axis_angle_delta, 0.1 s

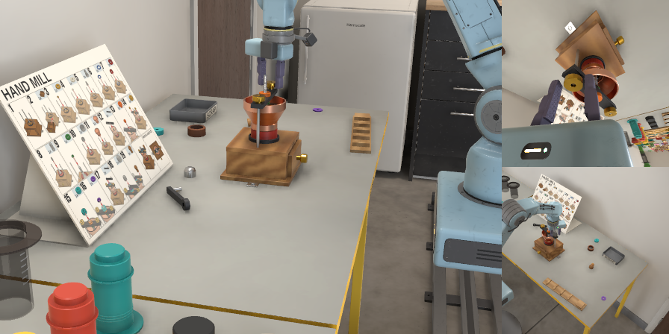R 546 -53 949, 0 0 -100, -91 42 0, 37. Base. Camera 230 1432 1312, 23 -91 -35, -97 -25 2

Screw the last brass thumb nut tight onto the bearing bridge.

position: -0.2 -0.8 0.0; rotation: 0.01 -0.01 1.00 25.7; gripper: 3.7
base: 0.0 0.0 0.0
